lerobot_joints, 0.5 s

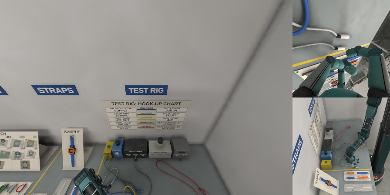R joints -54 15 83 -11 -98 -100, 258 331 832, -44 21 -87, -77 41 49, 33, tips 0 30 106, 19 11 136, -20 11 137. Torso joints 753. Base. Head 0 33. Camera 119 0 1668, 84 0 -55, 0 -100 0
{"j1.pos": -54.1, "j2.pos": 15.0, "j3.pos": 82.8, "j4.pos": -10.8, "j5.pos": -97.5, "j6.pos": -100.0, "grip.pos": 22, "thumb_x.pos": 0.0, "thumb_y.pos": 29.7, "thumb_z.pos": 106.4, "index_x.pos": 19.4, "index_y.pos": 11.2, "index_z.pos": 136.3, "middle_x.pos": -19.5, "middle_y.pos": 11.3, "middle_z.pos": 136.6, "t1.pos": 752.9, "forward.pos": 0.0, "left.pos": 0.0, "turn_left.pos": 0.0, "pan.pos": 0.0, "tilt.pos": 33.2}

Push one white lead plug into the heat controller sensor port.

{"j1.pos": -59.2, "j2.pos": 12.5, "j3.pos": 81.5, "j4.pos": -19.7, "j5.pos": -96.9, "j6.pos": -83.0, "grip.pos": 23, "thumb_x.pos": 0.0, "thumb_y.pos": 30.0, "thumb_z.pos": 106.9, "index_x.pos": 19.7, "index_y.pos": 11.0, "index_z.pos": 136.9, "middle_x.pos": -19.9, "middle_y.pos": 12.1, "middle_z.pos": 137.3, "t1.pos": 752.9, "forward.pos": 0.0, "left.pos": 0.0, "turn_left.pos": 0.0, "pan.pos": -0.1, "tilt.pos": 33.2}
